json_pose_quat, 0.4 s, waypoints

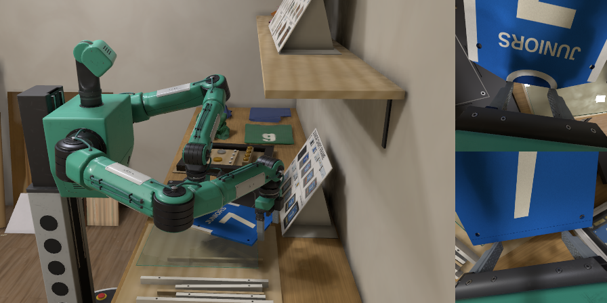R 659 -204 87, 2 -1 -100, 44 90 0, 110. L 415 -88 87, -1 2 -100, -43 -90 -1, 64. Base. Camera 581 -1443 831, -4 93 -36, 100 4 -1
{"right": {"position": [0.659, -0.204, 0.087], "rotation": [0.009, 0.224, 0.975, -0.001], "gripper": 0.110}, "left": {"position": [0.415, -0.088, 0.087], "rotation": [0.008, -0.975, 0.222, 0.008], "gripper": 0.064}, "base": [0.000, 0.000, 0.000]}

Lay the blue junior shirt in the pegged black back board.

{"right": {"position": [0.628, -0.201, 0.087], "rotation": [-0.003, 0.365, 0.931, 0.000]}, "left": {"position": [0.440, -0.028, 0.089], "rotation": [0.001, -0.933, 0.360, -0.006]}}
